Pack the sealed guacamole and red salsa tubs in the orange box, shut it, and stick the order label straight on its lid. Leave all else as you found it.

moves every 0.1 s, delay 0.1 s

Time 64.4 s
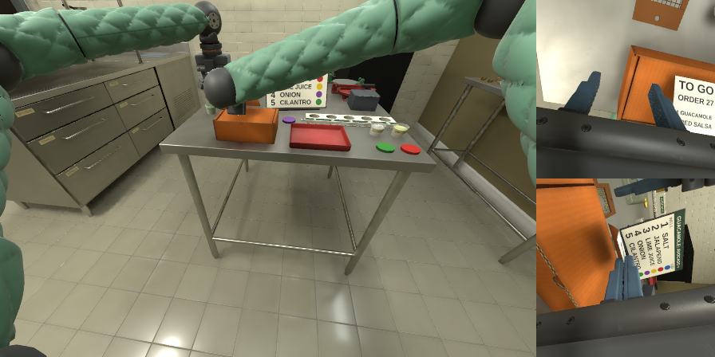C539 R484549419513534593504406534000e592488335 L457553440501600503599500485065e372510344

hold
hold
hold
R502498498
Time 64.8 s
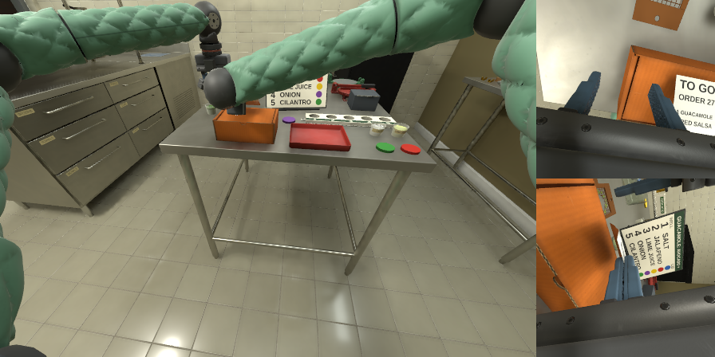C539 R484549419513534593504406534000e592488335 L457553440501600503599500485065e372510344

hold
hold
R501498499
hold
R501500499 L503498498500500500471
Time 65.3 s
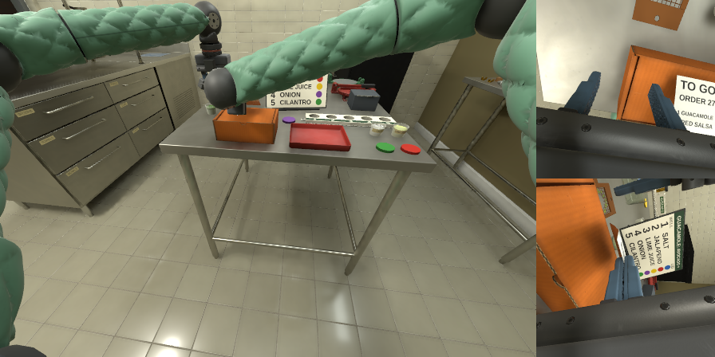C539 R484549419513534593504406534000e592488335 L457553440501600503599500485065e372510344

R500508496 L518499497
R499518494500500501500 L535501497e525500516
R500523492 L548502496e534498520
R500523491 L552502496500499501500e536499520
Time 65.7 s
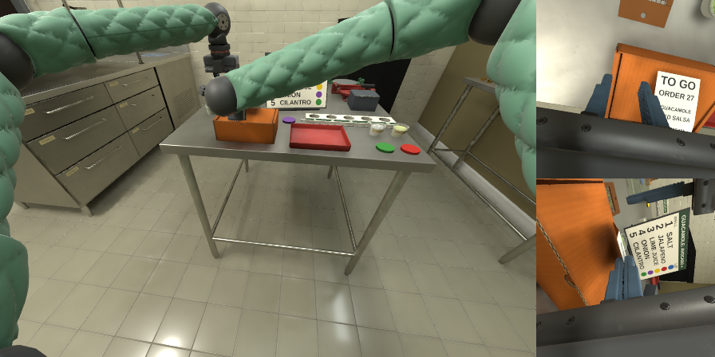C539 R484554418513534593505406534000e592490336 L467554439501600503599500485036e376510347

R500519491 L547507495500499500500e533503519
R499516493 L538512495
R499509496 L523518495
L511521496
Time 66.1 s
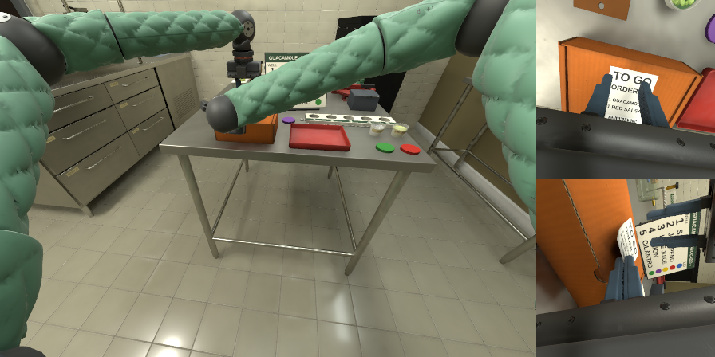C539 R483563415513534593505406534000e590495339 L484559438500600503599500486036e387509352

L505519497
L502513498
L501506499
L501502499
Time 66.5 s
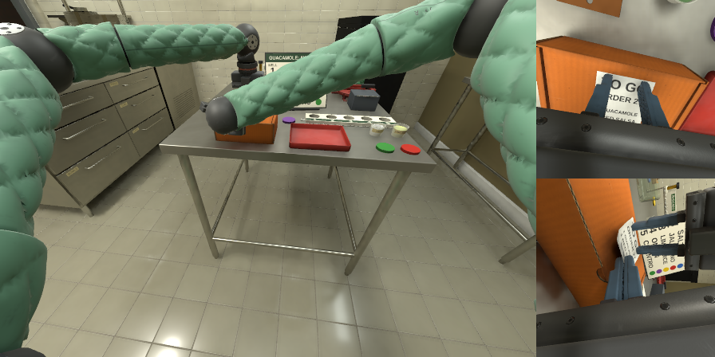C539 R483563415513534593505406534000e590495339 L486566437501600503599500486036e388513354

hold
hold
R501499499500501500510 L501501499
hold
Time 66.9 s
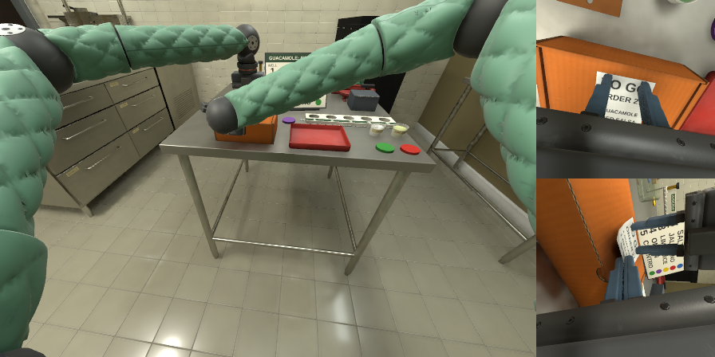C539 R483563415513534593505406534000e590495339 L486566437500600503599500486036e388513354

hold
hold
R500496492
R499494479
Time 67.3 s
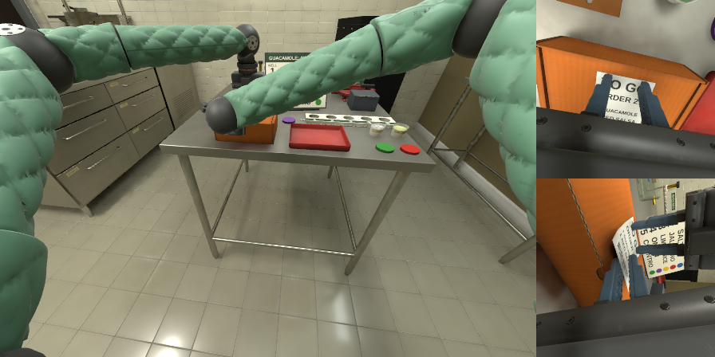C539 R483563415514534593505406534010e589495339 L486566437500600503599500486036e388513354

R506489472 L501498498
R520483475e520490489 L501493497e505499502
R535477481e534487484 L500491491
R544474485e543488480 L499493483
